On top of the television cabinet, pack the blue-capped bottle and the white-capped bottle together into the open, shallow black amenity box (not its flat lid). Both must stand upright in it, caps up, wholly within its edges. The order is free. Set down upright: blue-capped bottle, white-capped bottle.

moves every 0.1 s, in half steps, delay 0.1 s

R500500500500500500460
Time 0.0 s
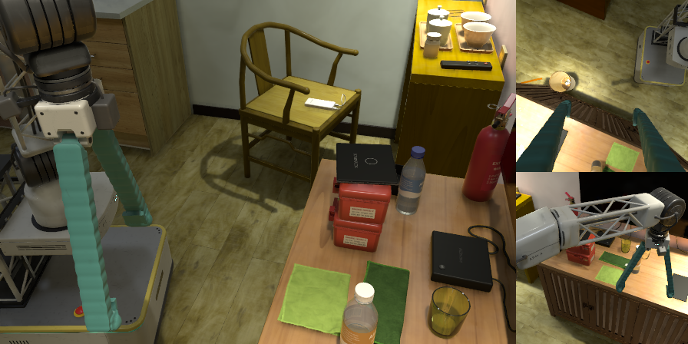C537 R440641373500600500502500600190e366536479

R506500502500500500460
R516500502500500498460
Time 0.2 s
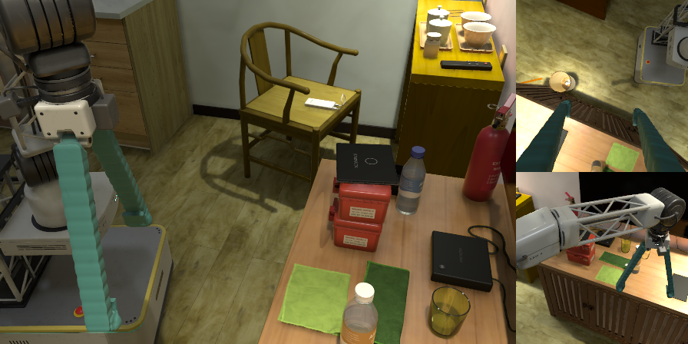C537 R440641373500600500502500600189e367536479

R532502502500502496460
R550502502500504494460
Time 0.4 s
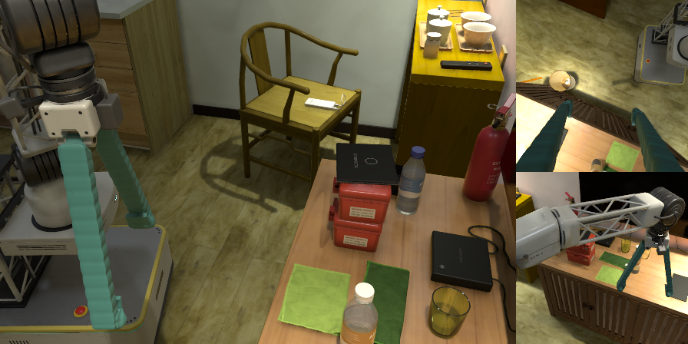C537 R443642373501600500503500600174e368537479

R572504501500506492460
R590506501500510488460
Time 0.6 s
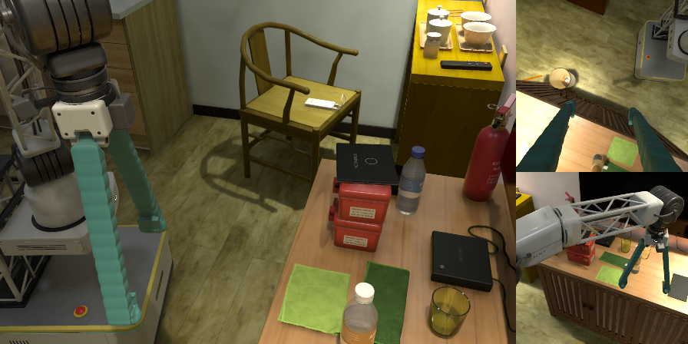C537 R450642373504600500505500600156e370538477

R602510503498516484460
R604506503498520482460
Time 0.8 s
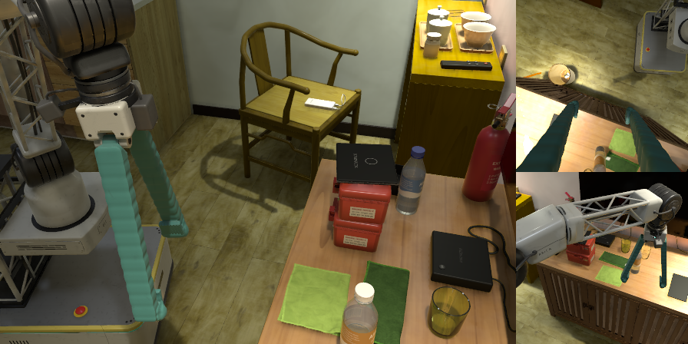C537 R461643374508600499510500599138e374539476

R604504503498522480460
R608508501496524478460
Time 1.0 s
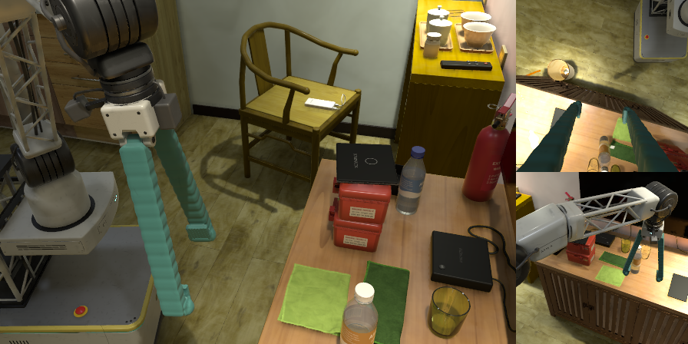C537 R472644374514599498518500598120e377540476

R606506503494526476460
R606504503494526476460
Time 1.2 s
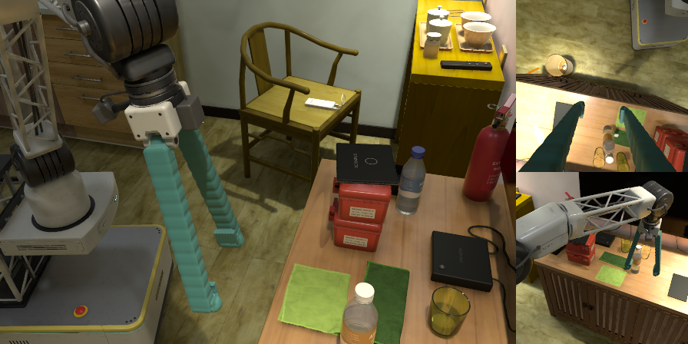C537 R484645374520598494528500596102e378540478

R606504501492528476463
R608508501492528478500
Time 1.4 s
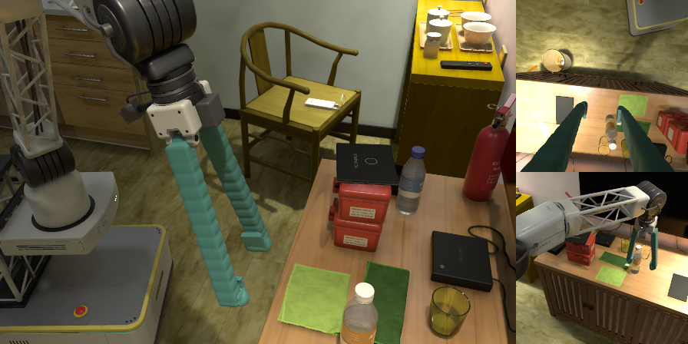C537 R495645374526596489537500593084e380540480

R606506503490526478500
R606506501490524478500
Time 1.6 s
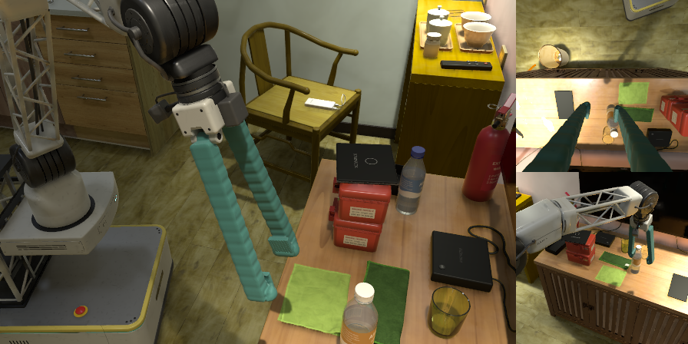C537 R507646374531594484546500589066e383540482

R604504503490522480500
R604506501490520484500
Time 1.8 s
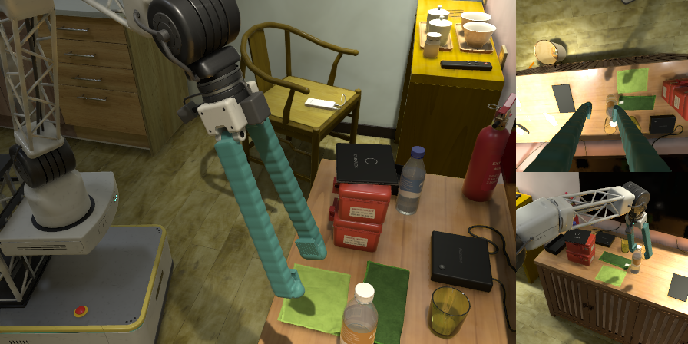C537 R518646375535591478553500585065e386541484

R594506501492516486500
R578502501494510488500
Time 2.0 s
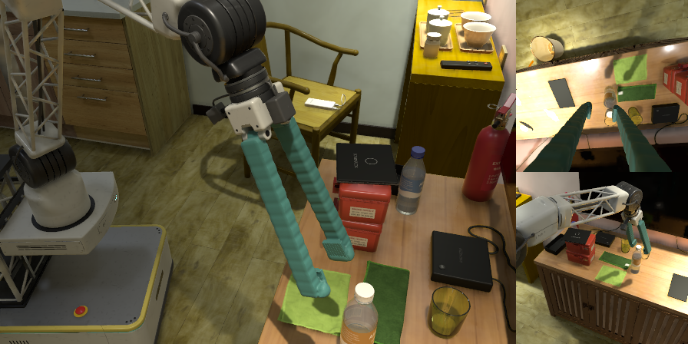C537 R528647375537589473559500581065e391542485

R556500500494506492500
R536502502496504494500
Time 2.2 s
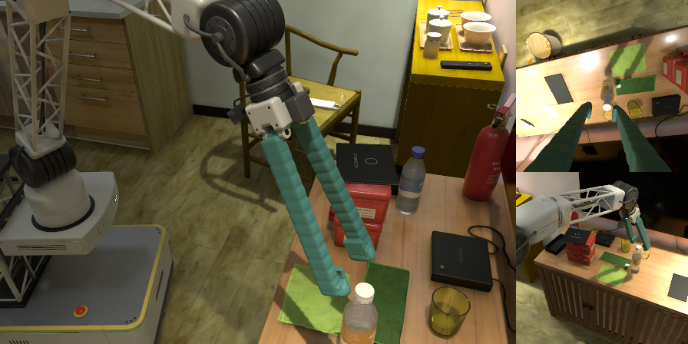C537 R535647375538588470561501579065e394544485

R518502500
R506498500
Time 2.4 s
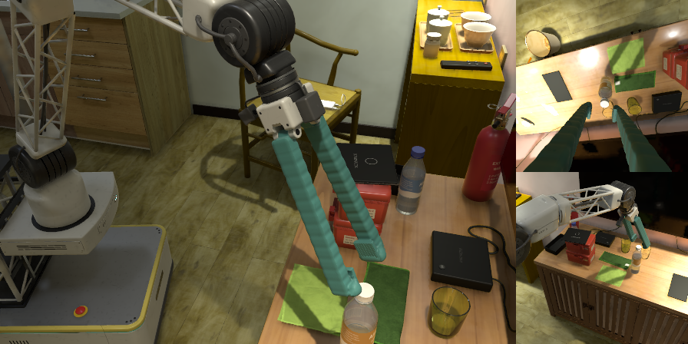C537 R537648375539587469562500579065e395544486

hold
hold
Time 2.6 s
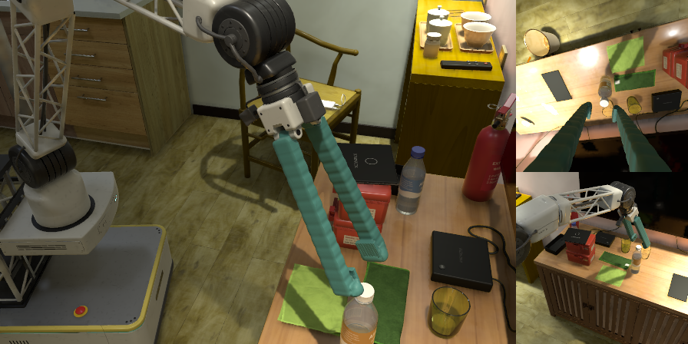C537 R537648375539587469562500579065e395544486

R500502500
R502508500
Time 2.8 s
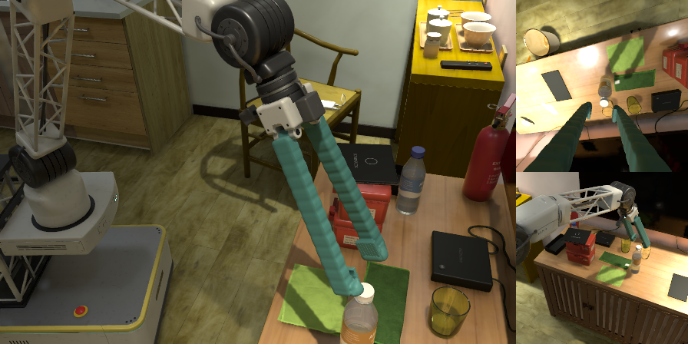C537 R537648375539587469561500579065e395544486

R504518502
R508536502
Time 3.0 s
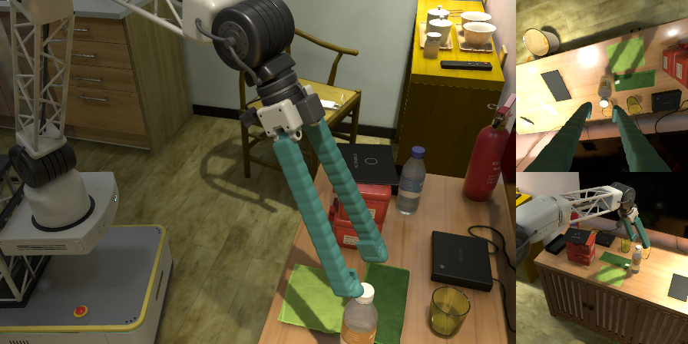C537 R538650375539587469561500579065e395544486

R512550500
R512552498
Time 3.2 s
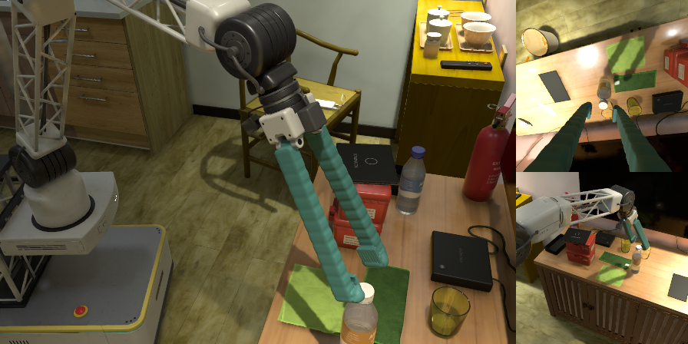C537 R539655375539587469561500579065e396545485

R508544498
R504530496
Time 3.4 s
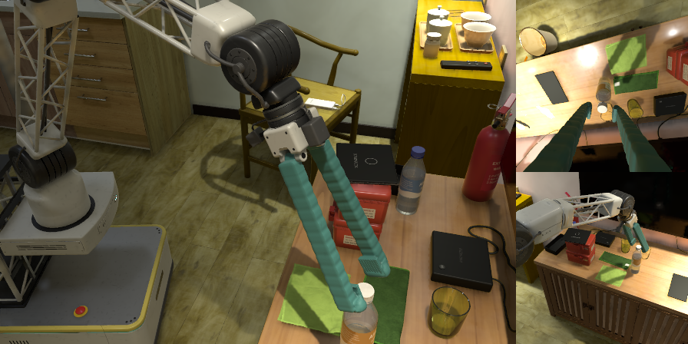C537 R540660374539587469561500579065e398546484

R502522498
R502510500
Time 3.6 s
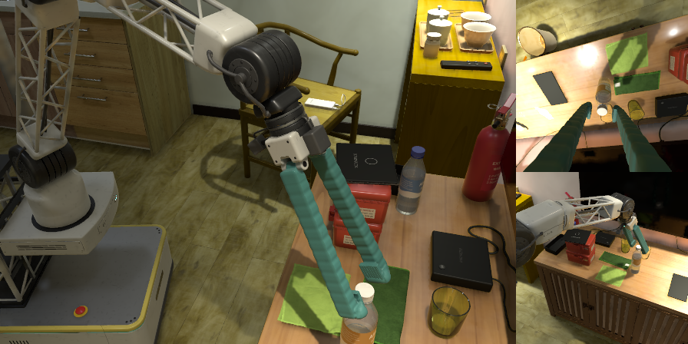C537 R540662374539587469561500579065e398546484

R502504500
hold
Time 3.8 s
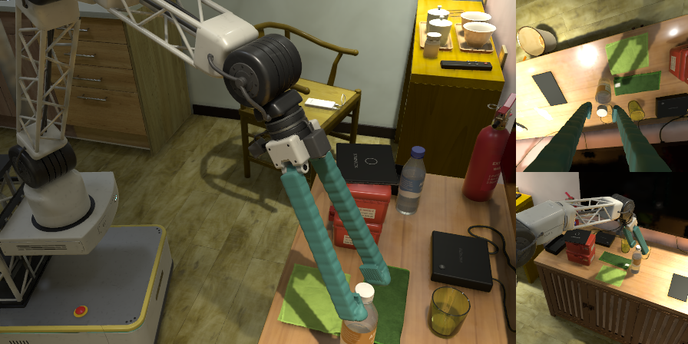C537 R540663374539587469561500579065e398547483

hold
R498498500500500500460
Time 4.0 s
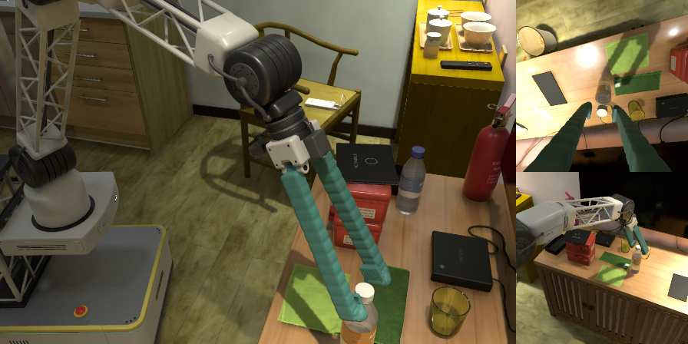C537 R540663374539587469561500579065e399547483

hold
hold
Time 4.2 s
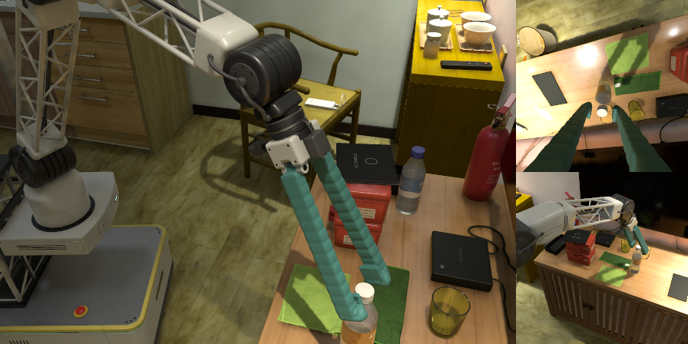C537 R540663374539587469561500579065e398547483

hold
hold
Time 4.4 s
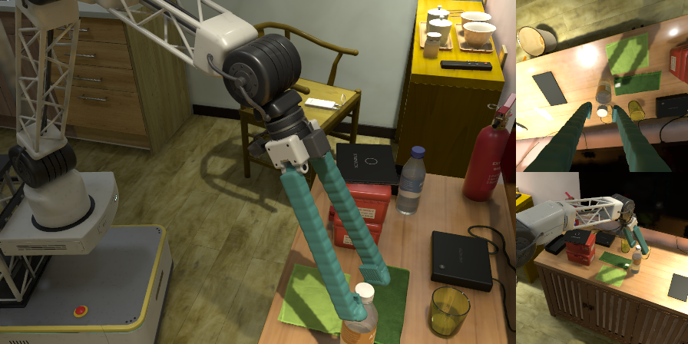C537 R540663374539587469561500579059e398547483

hold
hold
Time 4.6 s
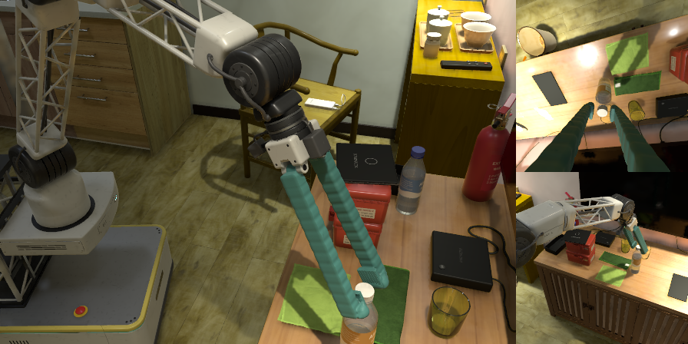C537 R540663374539587469561500579042e398547483

hold
hold
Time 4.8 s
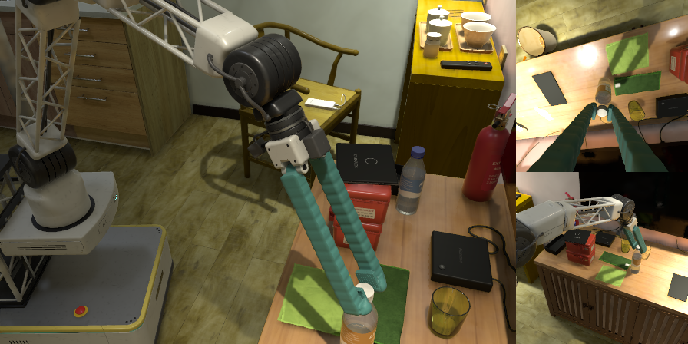C537 R540663374539587469561500579032e398547483

hold
hold
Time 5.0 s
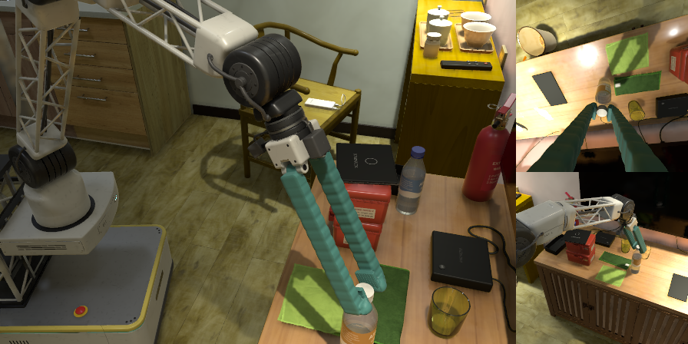C537 R540663374539587469561500579031e398547483

hold
hold
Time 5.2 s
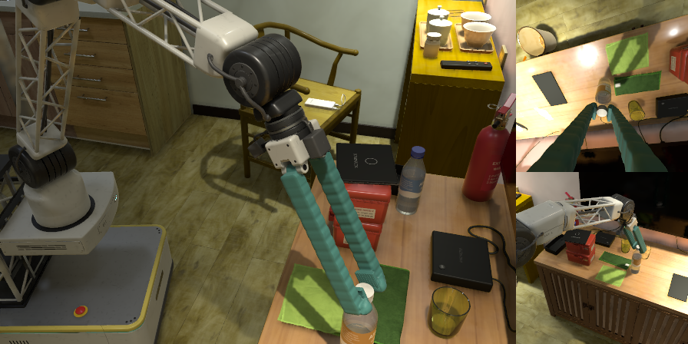C537 R540663374539587469561500579031e398547483

hold
R500490500
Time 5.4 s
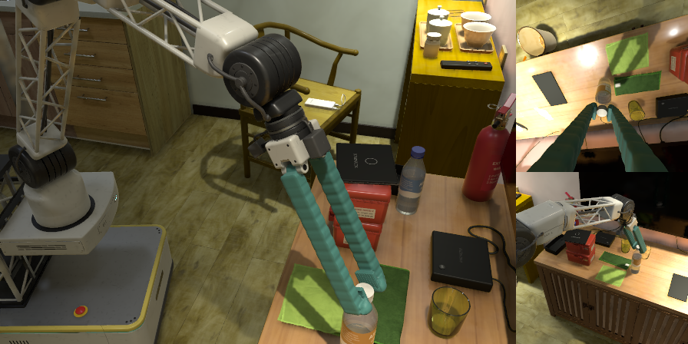C537 R540663374539587469561500579031e398547483

R500478502
R500456506
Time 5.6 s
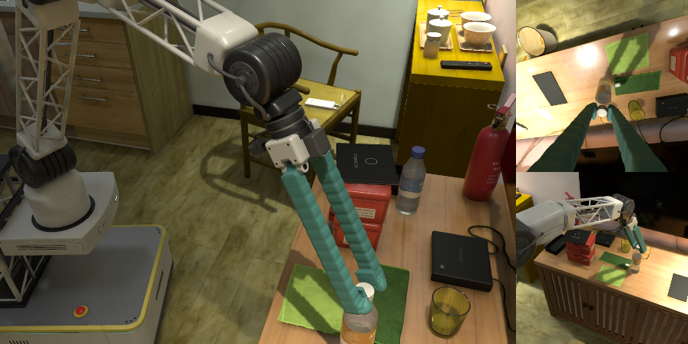C537 R540661374539587469561500579031e398546484

R496440512
R490432532500498500500
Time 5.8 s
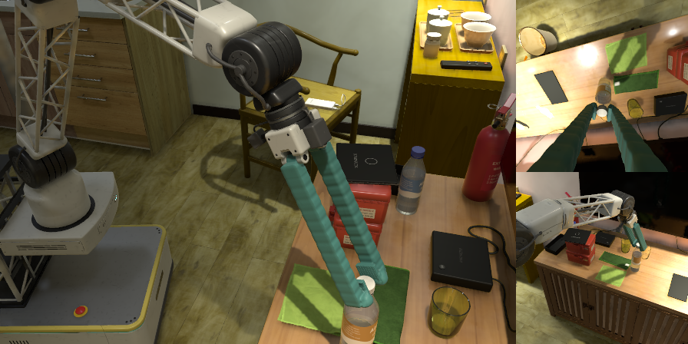C537 R540655375539587469561500579031e397545485

R484438554500496500500
R479452578500494500500
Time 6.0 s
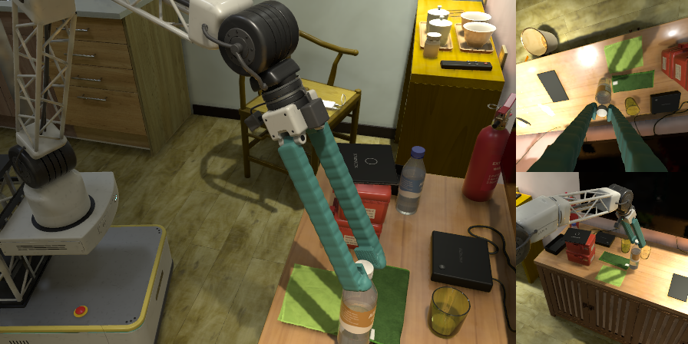C537 R538647383540586469560500580031e394542489

R471468596502492500500
R469482608502492502500
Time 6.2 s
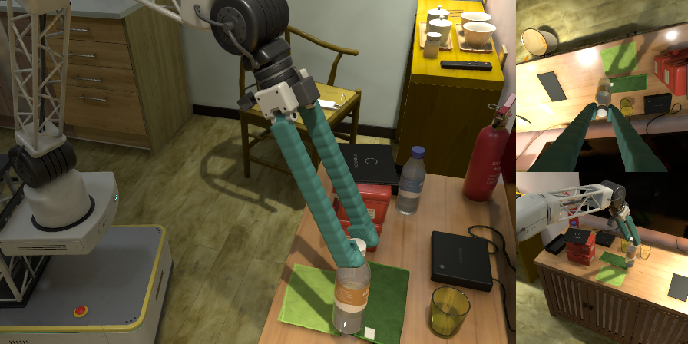C537 R536645391541586470558500581031e388538496

R469490610502492502500
R471498610504490502500
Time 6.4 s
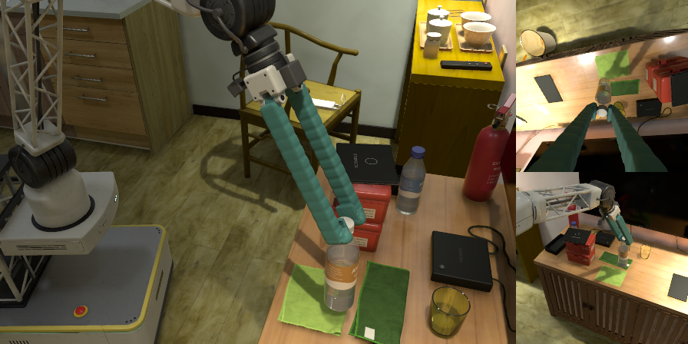C537 R533644403542586471556501583031e382534503

R471498610504488502500
R473498610504488502500
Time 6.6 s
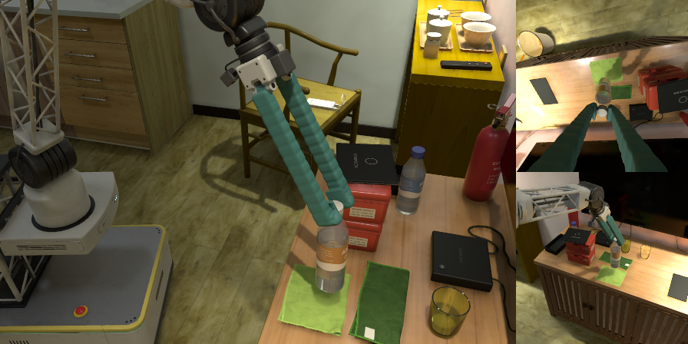C537 R529644417543586473552501585031e376530509

R475498612504490502500
R477498612504488502500
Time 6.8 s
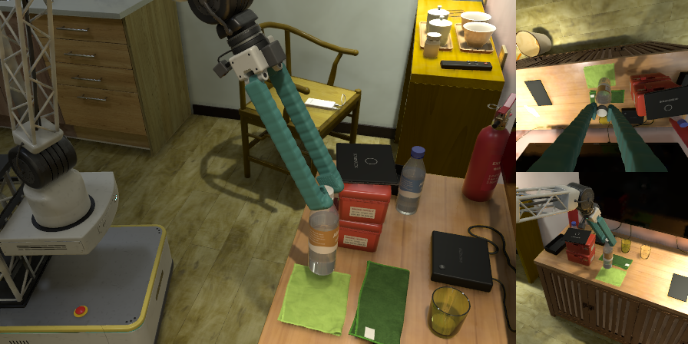C537 R527644426544586474550501587031e370528515

R479500612504488502500
R483500612504486502500
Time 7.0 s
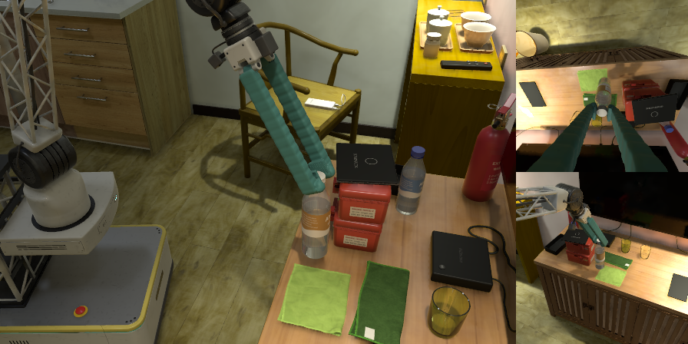C537 R525644438545586476546501589031e365526520

R485498614504486502500
R489498614504486502500
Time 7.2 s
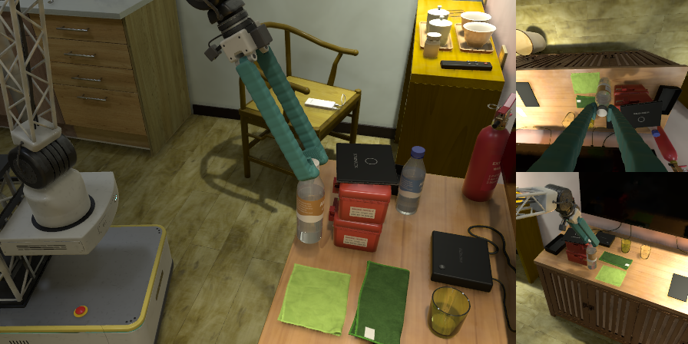C537 R523644451546586478542501591031e360524525

R493500614504484502500
R497500614504484500500
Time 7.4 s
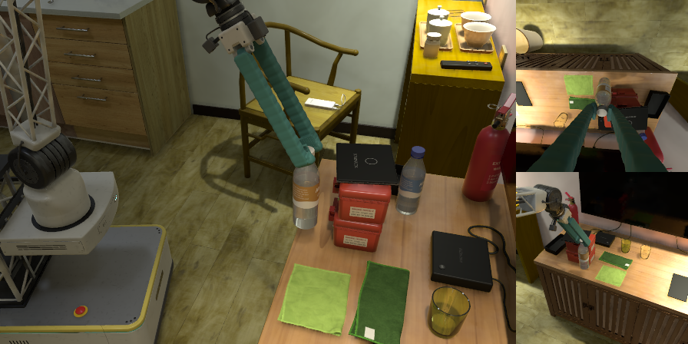C537 R523644463546586480538501593031e357523528

R503500614504484500500
R511498614504482500500
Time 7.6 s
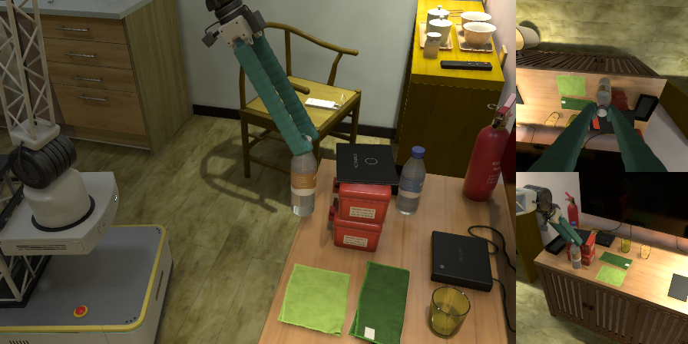C537 R523644475548586483533501594031e353522531

R519500612504482502500
R529500610504482500500
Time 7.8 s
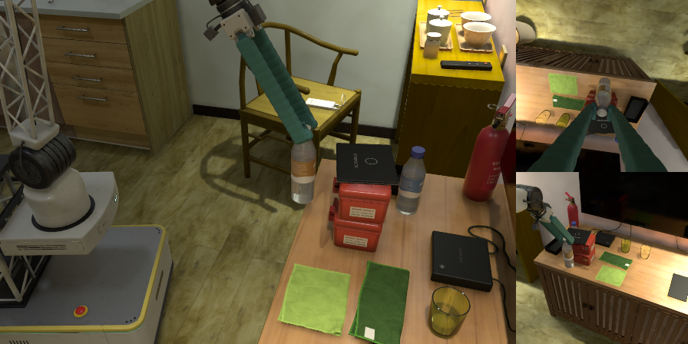C537 R524644487548587485527501596031e353522533

R539500608504482500500
R551502602504482500500
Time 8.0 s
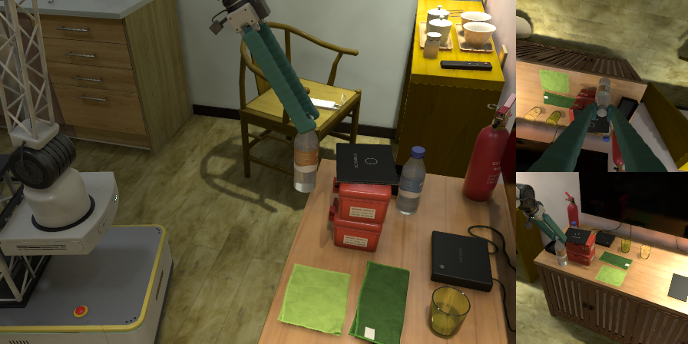C537 R528644498549587488521501598031e354522535

R565502596504484500500
R579500581504486498500
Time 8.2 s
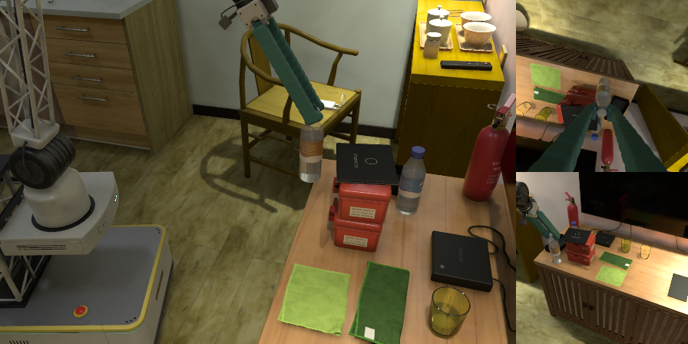C537 R535644509548587491516501599031e360523536

R591500569502488498500
R600502553502490498500
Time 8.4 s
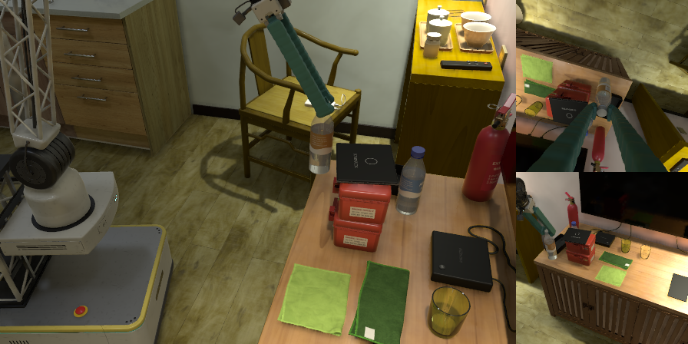C537 R544644516548587493512501599031e368525536

R608502539502492496500
R610500523502494496500
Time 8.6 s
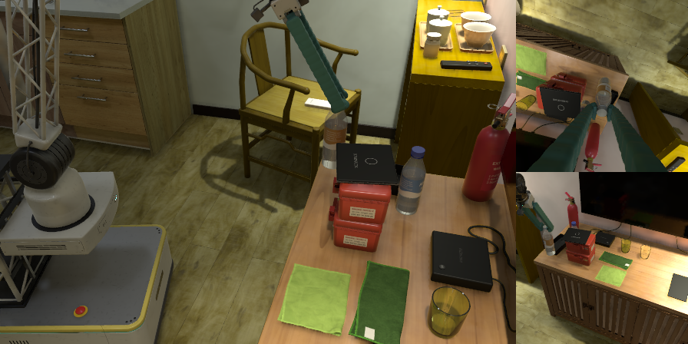C537 R556645521548588495509501600031e379528536

R606500513502496496500
R594500505
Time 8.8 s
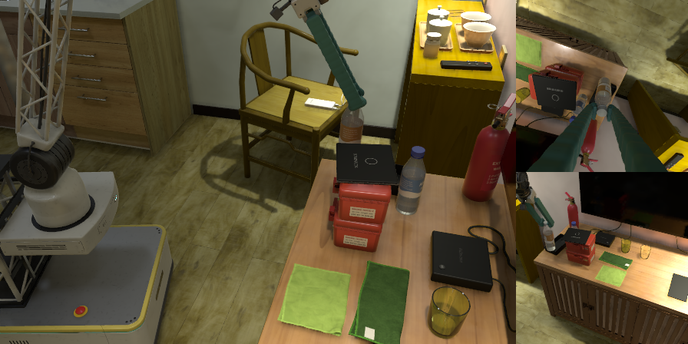C537 R567645522548588496508500600031e390532536

R574500499
R550498498
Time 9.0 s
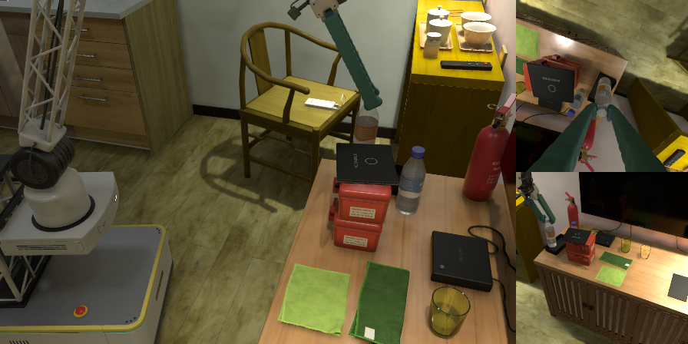C537 R576645522548588497508500600031e397536535

R530500498
R512498498
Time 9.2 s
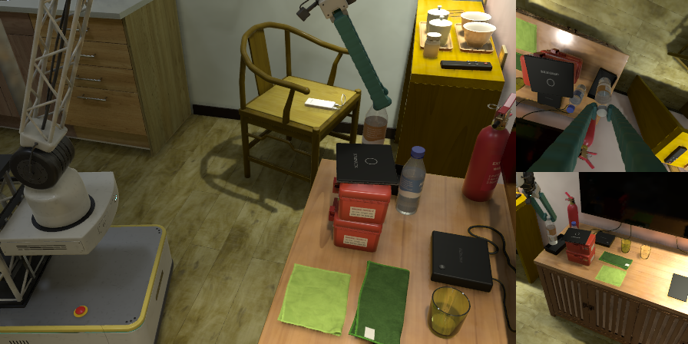C537 R579645522549587497508500600031e400537535

hold
hold
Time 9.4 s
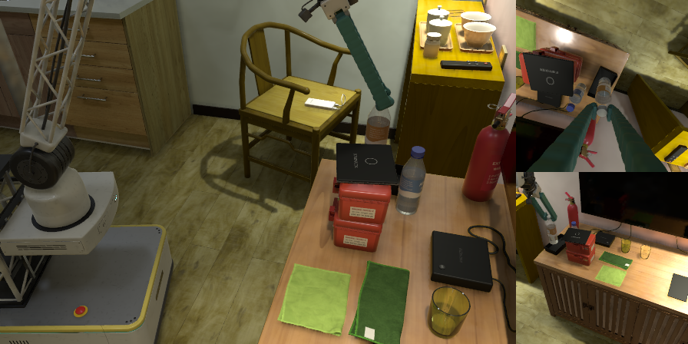C537 R580645522550587496508500600031e400537535

hold
R500506500
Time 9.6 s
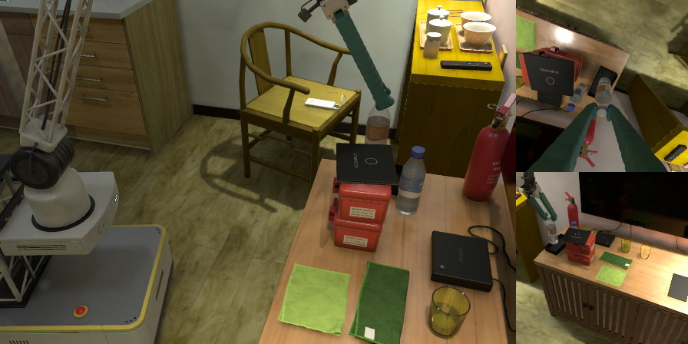C537 R579645522550587496508500600031e400537535

R500514500
R500528502
